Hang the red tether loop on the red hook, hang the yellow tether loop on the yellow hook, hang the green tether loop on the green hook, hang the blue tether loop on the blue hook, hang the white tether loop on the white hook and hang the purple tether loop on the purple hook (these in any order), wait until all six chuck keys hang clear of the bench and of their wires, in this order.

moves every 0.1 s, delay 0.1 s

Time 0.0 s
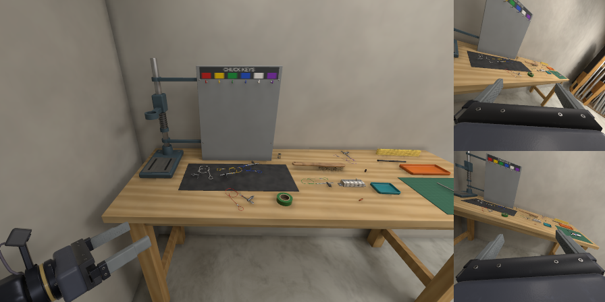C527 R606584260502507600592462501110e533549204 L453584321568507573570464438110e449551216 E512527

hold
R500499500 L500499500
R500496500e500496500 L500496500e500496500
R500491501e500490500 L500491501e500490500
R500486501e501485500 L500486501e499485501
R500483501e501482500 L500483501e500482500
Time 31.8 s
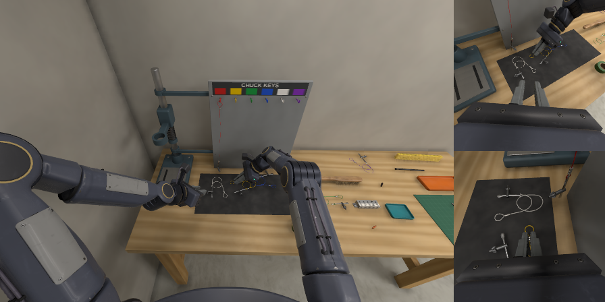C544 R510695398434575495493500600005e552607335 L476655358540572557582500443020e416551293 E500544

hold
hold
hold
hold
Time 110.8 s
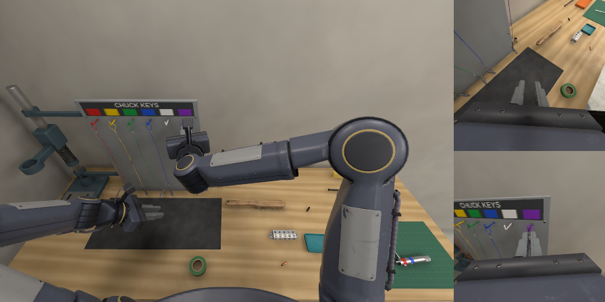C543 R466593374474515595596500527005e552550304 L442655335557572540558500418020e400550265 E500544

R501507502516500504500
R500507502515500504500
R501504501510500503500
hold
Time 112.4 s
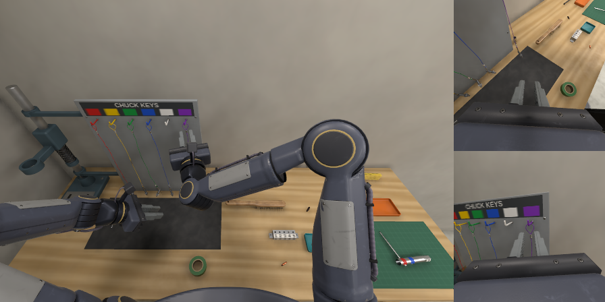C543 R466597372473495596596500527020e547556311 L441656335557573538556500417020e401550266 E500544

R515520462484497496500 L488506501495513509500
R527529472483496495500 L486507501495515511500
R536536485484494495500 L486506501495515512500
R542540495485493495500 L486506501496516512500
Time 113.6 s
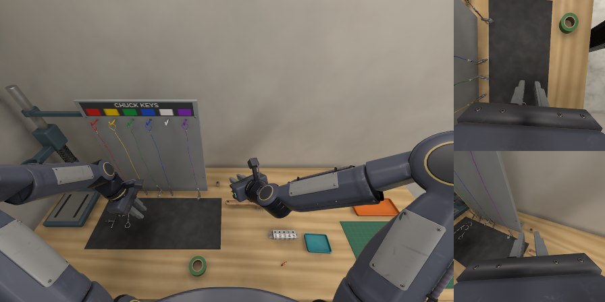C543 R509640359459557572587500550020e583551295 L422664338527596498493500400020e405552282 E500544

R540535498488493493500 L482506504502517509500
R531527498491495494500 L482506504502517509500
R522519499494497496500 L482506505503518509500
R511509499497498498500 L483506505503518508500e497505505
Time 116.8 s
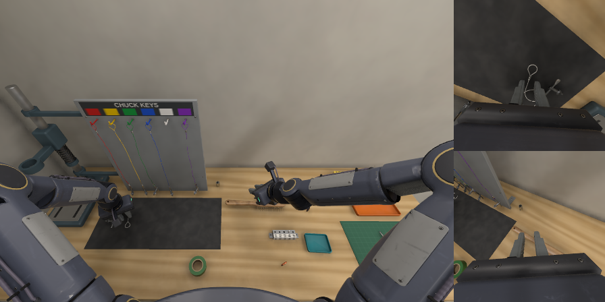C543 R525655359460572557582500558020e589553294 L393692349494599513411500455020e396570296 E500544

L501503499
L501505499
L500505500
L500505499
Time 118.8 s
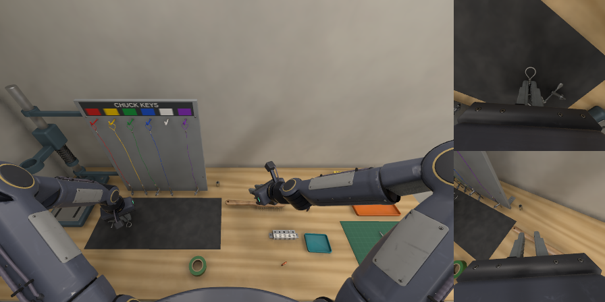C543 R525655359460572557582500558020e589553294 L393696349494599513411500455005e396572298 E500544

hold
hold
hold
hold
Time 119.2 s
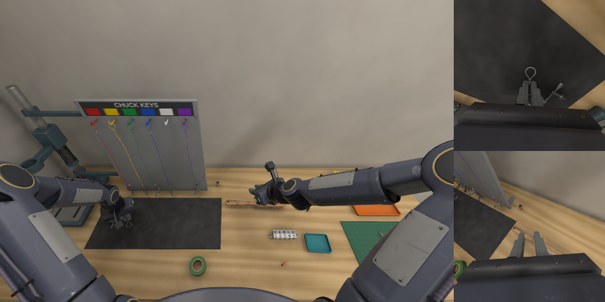C543 R525655359460572557582500558020e589553294 L393696349494599513411500455005e396572298 E500544

L500493499
L500484499
L498472497500498500500
L495462496500495500500
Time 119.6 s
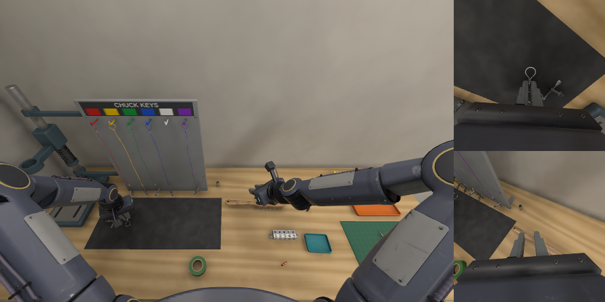C544 R525655359460572557582500558020e589553293 L393692349494599513411500455005e396570297 E500544

L492454494500491500500
L489449492500488500500
L488445491500485500500
L487444491500483500500
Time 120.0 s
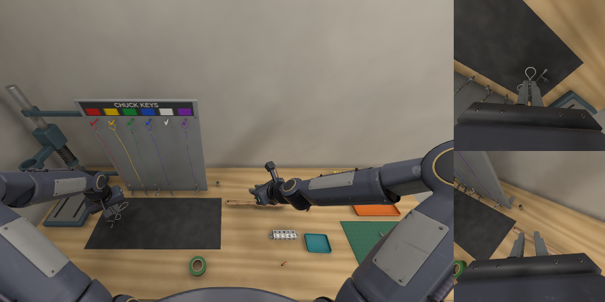C543 R525655359460572557582500558020e589553294 L389673346492599512418500443005e399559287 E500544

L488444492500482500500
L489442493499481500500
L492442495499481500500
L495443497500481500500
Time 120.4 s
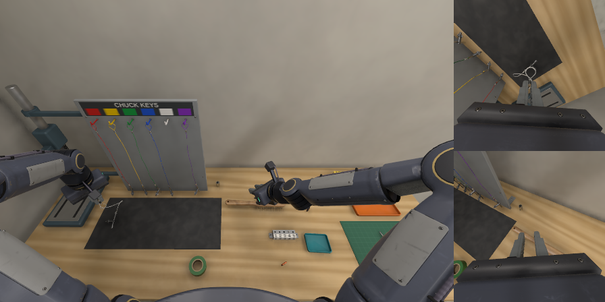C543 R525655359460572557582500558020e589553294 L384649343489599509436500423005e406549275 E500544

L499444499500481500500
L501443501500481500500
L504445502500481500500
L507448503500482500500e504497495
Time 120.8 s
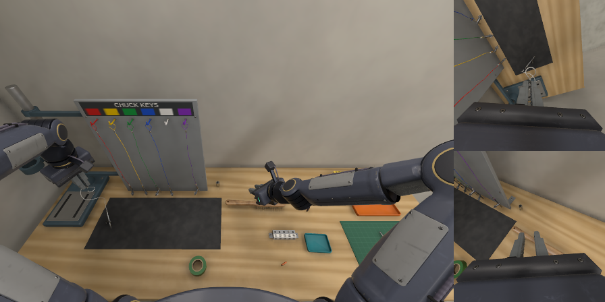C543 R525655359460572557582500558020e589553294 L384626344487599506459500409005e412543269 E500544

L510451504500482500500
L512452504500481500500
L516457505500481500500
L519462506500481500500
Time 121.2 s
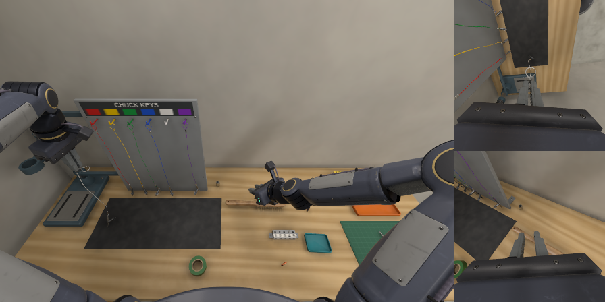C543 R525655359460572557582500558020e589553294 L388606345486599503484501401005e414542267 E500544

L523467507500481500500
L526472508500482500500
L529479508499482500500
L532484509500481500500
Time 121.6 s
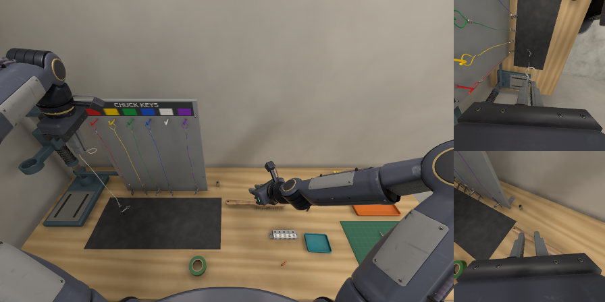C543 R525655359460572557582500558020e589553294 L397593349486599499511500401005e416542271 E500544

L536490509500481499500
L538495510501482499500
L541498510501482498500
L543499511501481497500
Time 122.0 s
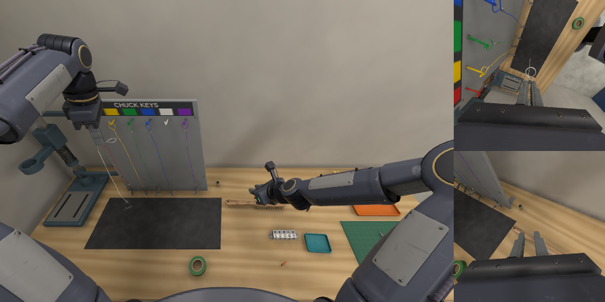C543 R525655359460572557582500558020e589553294 L412590353488599496537500407005e418542277 E500544

L541500510502481495500
L539500510504481494500
L536500508505481494500
L533500507505481494500
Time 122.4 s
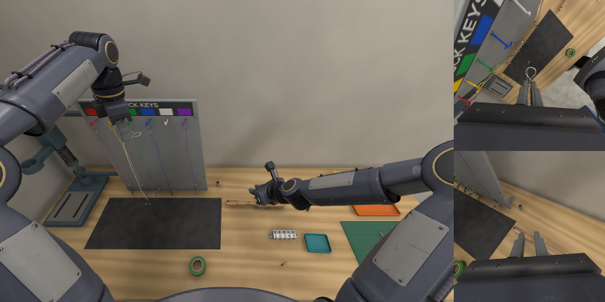C544 R525655359460572557582500558020e589553293 L429590358495600497560500420005e422543282 E500544

L528500506505481494500
L524500506506482494500
L521501506508483494500
L518500507510486493500
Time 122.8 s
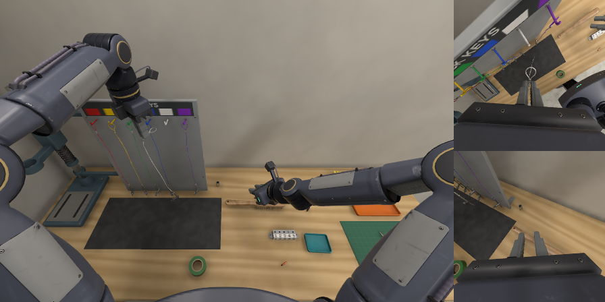C544 R525655359460572557582500558020e589553293 L440590361503600504579500439005e424542282 E500544

L514501509512490492500
L512502510512493492500
L509503512513496492500
L506503513514499492500
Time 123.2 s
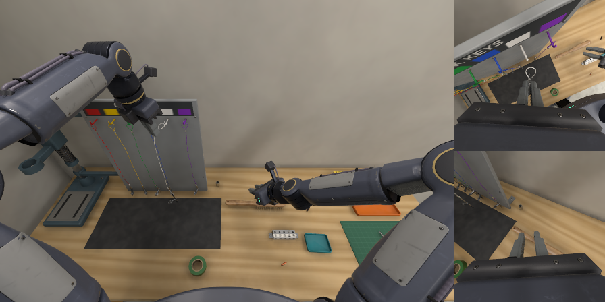C543 R525655359460572557582500558020e589553294 L446591366512597521587500450005e423540277 E500544

L503505513513500493500
L501506512512500494500
L501509510512500493500
L501511506513500493500
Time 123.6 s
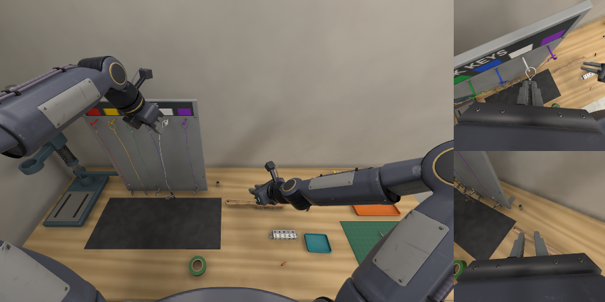C543 R525655359460572557582500558020e589553294 L447594371521590538587500451005e421540272 E500544

L501511503513500493500
L502509503513501492500
L502508503514501492500
L501507503514500492500
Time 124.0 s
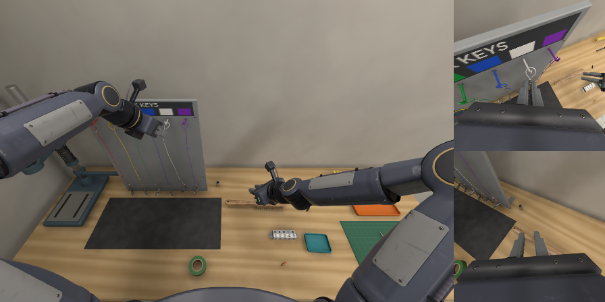C543 R525655359460572557582500558020e589553294 L448598374531579553587500450005e420539266 E500544

L501505501509500495500
hold
L500500499500500500500
hold
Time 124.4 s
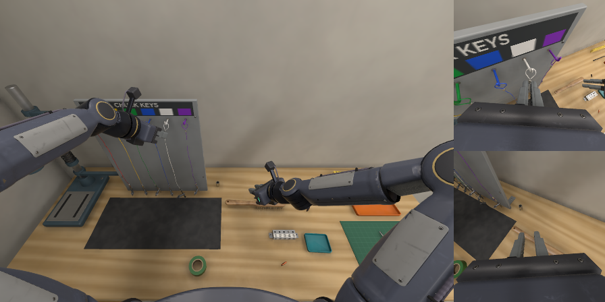C543 R525655359460572557582500558020e589553294 L448600374535570562587500450005e419539263 E500544

hold
hold
hold
L500500499500500500515
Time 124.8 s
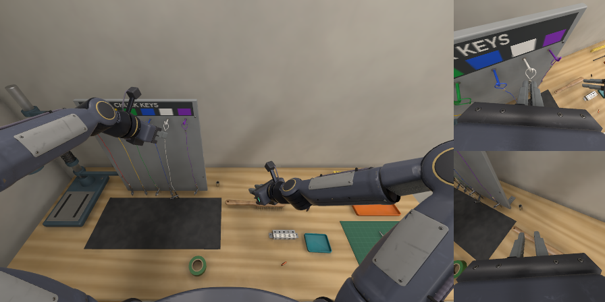C543 R525655359460572557582500558020e589553294 L448600374535571562587500451005e419538263 E500544

L500500497500500500519
L500501488497500502500
L500504477494500503531
L500508463493500504500
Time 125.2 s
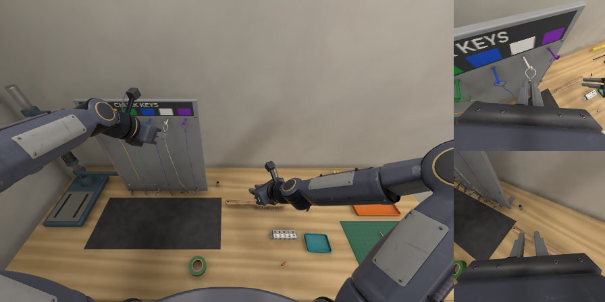C544 R525655359460572557582500558020e589553293 L448600372534572561587501451005e419538261 E500544

L500515452492501504540
L499519447495501503540
L499530443497502500540
L499522455506501497540
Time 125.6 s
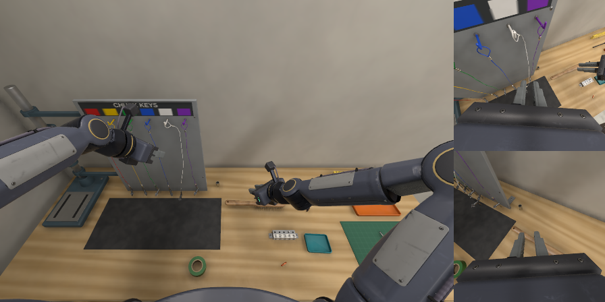C544 R525655359460572557582500558020e589553293 L448606355531577556587501451020e422537249 E500544

L501523463508500495540
L501519473507500495540
L500513481505500497540e504501485
L500506490503500499540
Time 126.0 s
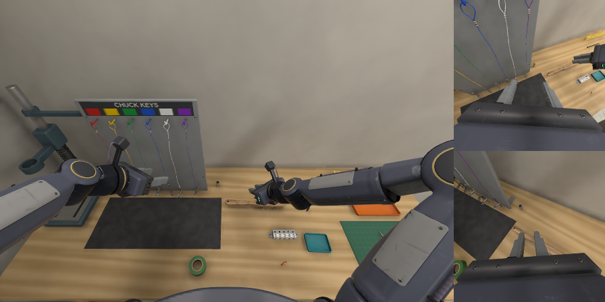C543 R525655360460572557582500558020e589553294 L448614341536568563587500450061e425537236 E500544

L500502495501500500540
L500500498500500500528
L500499499
hold
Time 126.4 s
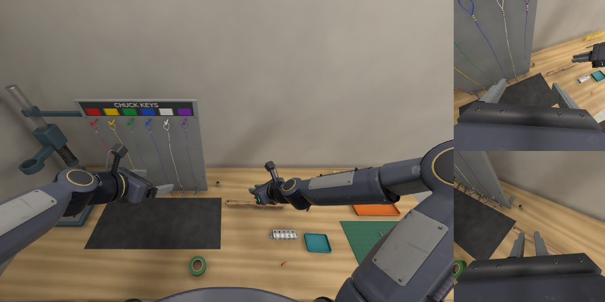C543 R525655360460572557582500558020e589553294 L448616340536567565587501451104e426537234 E500544

hold
hold
hold
hold
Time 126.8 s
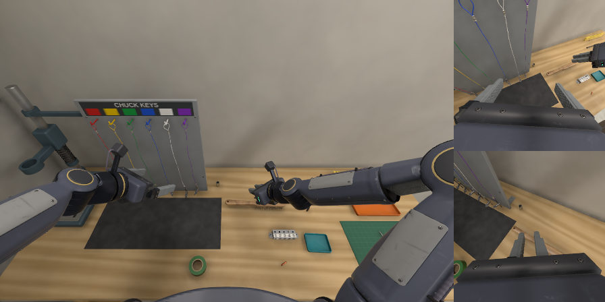C543 R525655360460572557582500558020e589553294 L448615340536567565587501451110e426537234 E500544

hold
hold
hold
hold
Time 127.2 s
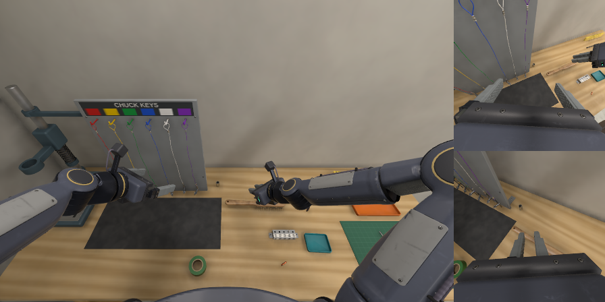C543 R525655360460572557582500558020e589553294 L448615340536567565587501451110e426537234 E500544

hold
hold
hold
hold
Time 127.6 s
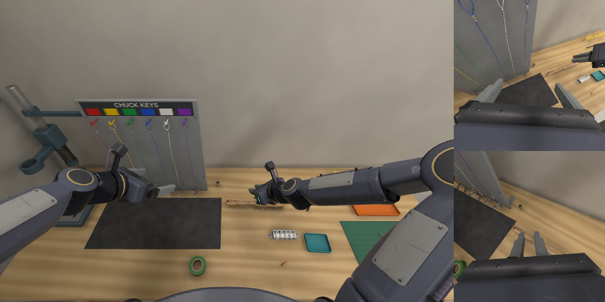C543 R525655360460572557582500558020e589553294 L448615340536567565587501451110e426537234 E500544

hold
hold
hold
hold
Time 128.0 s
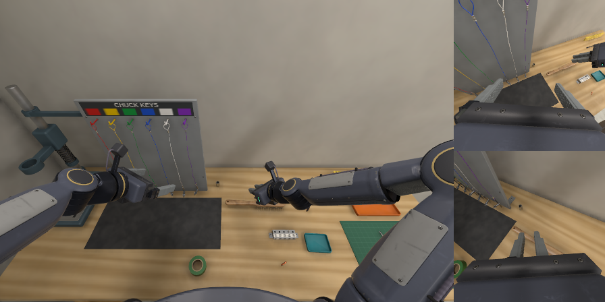C543 R525655360460572557582500558020e589553294 L448615340536567565587501451110e426537234 E500544

hold
hold
hold
hold
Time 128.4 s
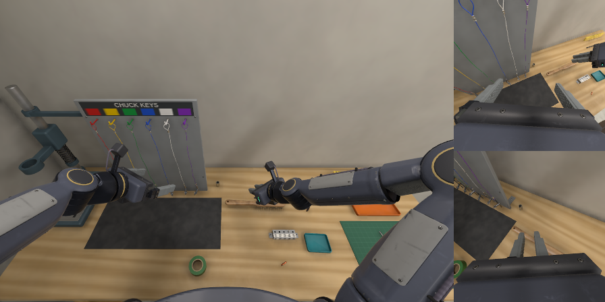C543 R525655360460572557582500558020e589553294 L448615340536567565587501451110e426537234 E500544

hold
hold
hold
hold
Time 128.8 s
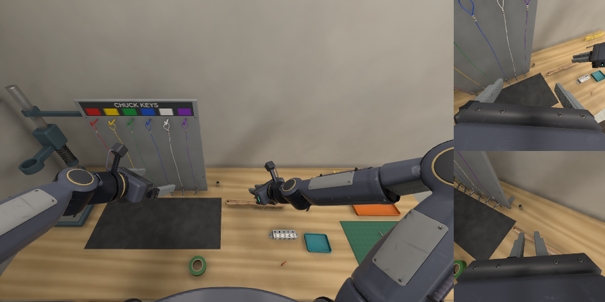C543 R525655360460572557582500558020e589553294 L448615340536567565587501451110e426537234 E500544

hold
hold
hold
hold
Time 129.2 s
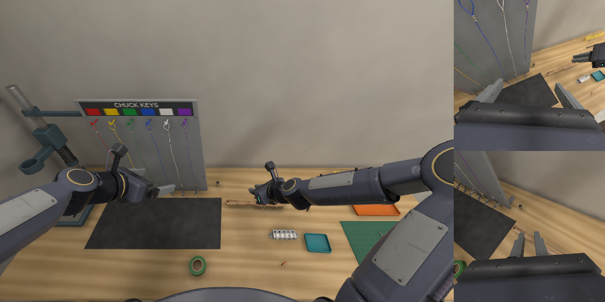C543 R525655360460572557582500558020e589553294 L448615340536567565587501451110e426537234 E500544

hold
hold
hold
hold
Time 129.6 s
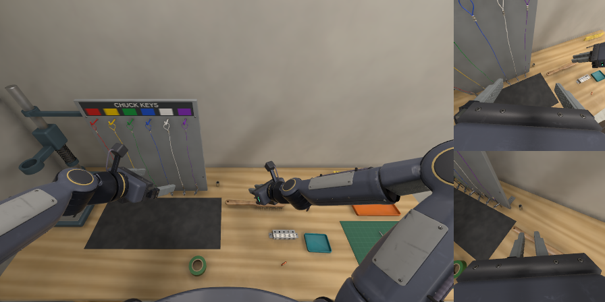C543 R525655360460572557582500558020e589553294 L448615340536567565587501451110e426537234 E500544

hold
hold
hold
hold
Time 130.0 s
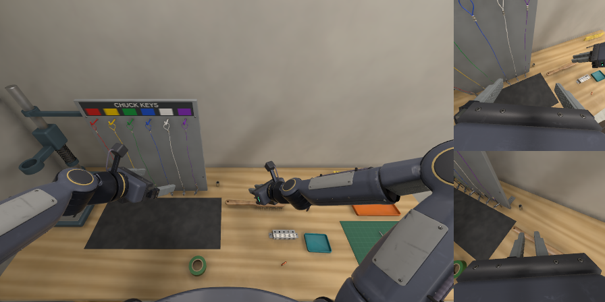C543 R525655360460572557582500558020e589553294 L448615340536567565587501451110e426537234 E500544

hold
hold
hold
hold
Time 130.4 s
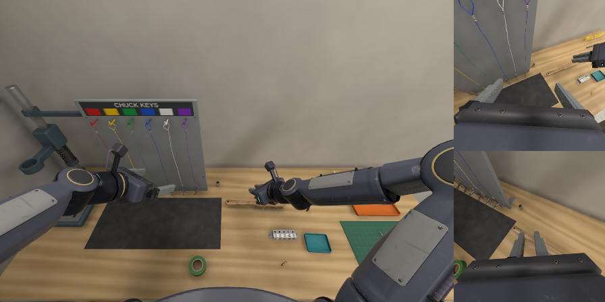C543 R525655360460572557582500558020e589553294 L448615340536567565587501451110e426537234 E500544

hold
hold
hold
hold
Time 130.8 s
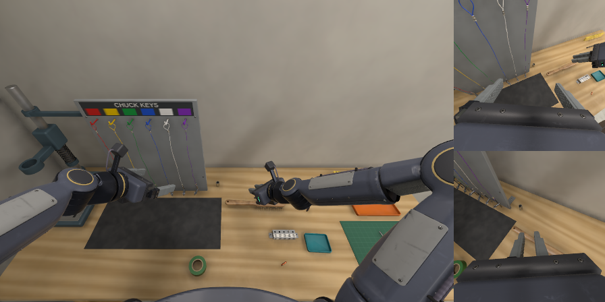C543 R525655360460572557582500558020e589553294 L448615340536567565587501451110e426537234 E500544

hold
hold
hold
hold
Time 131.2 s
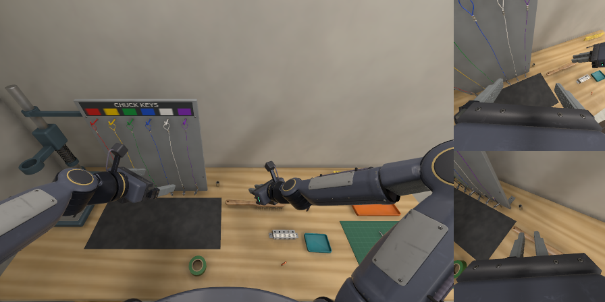C543 R525655360460572557582500558020e589553294 L448615340536567565587501451110e426537234 E500544

hold
hold
hold
hold
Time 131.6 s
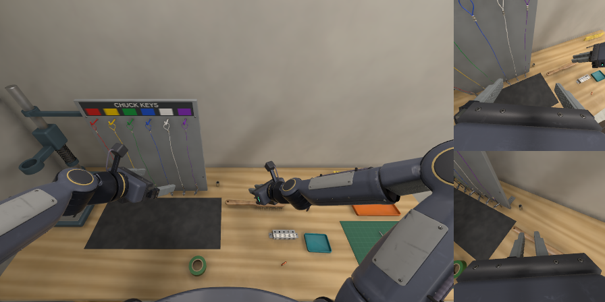C543 R525655360460572557582500558020e589553294 L448615340536567565587501451110e426537234 E500544

hold
hold
hold
hold
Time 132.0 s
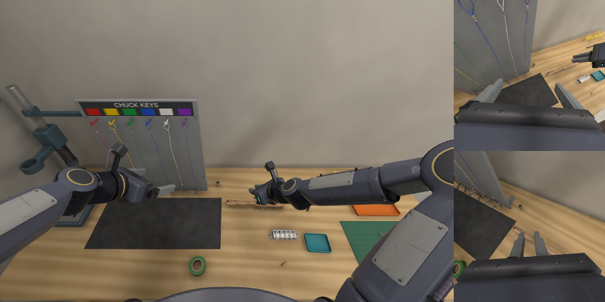C543 R525655360460572557582500558020e589553294 L448615340536567565587501451110e426537234 E500544

done
